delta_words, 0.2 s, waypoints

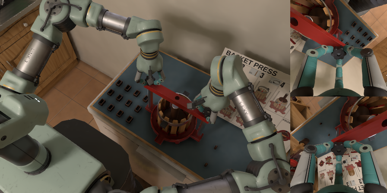R 203 725 378, 0 100 0, 9 0 100, 30, tips 0 -23 146, 21 11 146, -19 12 146. L 0 724 520, 0 100 0, -86 0 -51, 30, tips 0 23 146, 17 -13 146, -22 -10 146. Base. Camera 990, -2 85 52, 100 3 0

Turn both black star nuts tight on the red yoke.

R up 1 tipaway 0 open 5t500497500i502502500m496501500 L up 1 tipaway 0 open 5t500503500i504499500m498498500 B500500500
